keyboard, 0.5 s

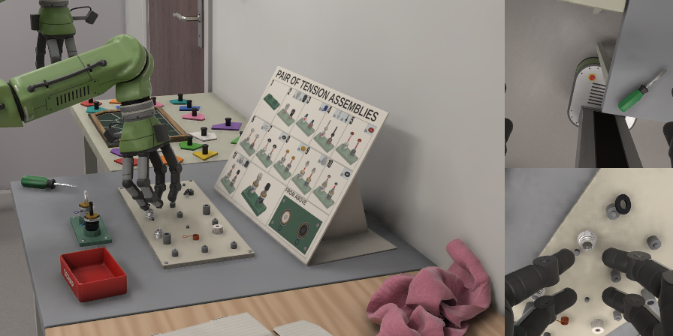R -164 538 1394, 20 97 -13, 53 0 85, 21, tips 18 -18 147, 18 19 146, -18 19 146, -18 -19 146. L -401 386 1689, -1 100 0, 48 0 -88, 126, tips 18 74 147, 18 -74 147, -18 -74 147, -18 74 147. Base. Camera 587, 1 32 95, 100 -2 0

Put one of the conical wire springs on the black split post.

R> f3
